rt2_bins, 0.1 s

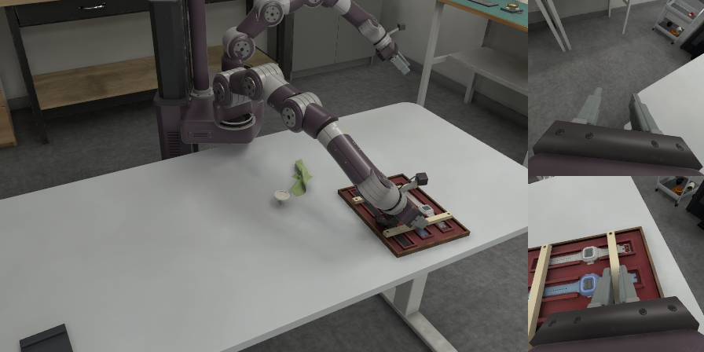R 558 -569 32, 68 28 -68, 39 -92 0, 15. L 705 278 114, 71 -16 -68, -21 -98 1, 50. Base. Camera 142 -1607 869, 1 83 -56, 100 0 1

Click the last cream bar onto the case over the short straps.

0 128 128 126 128 128 128 255 128 128 128 128 128 128 120 128 128 128
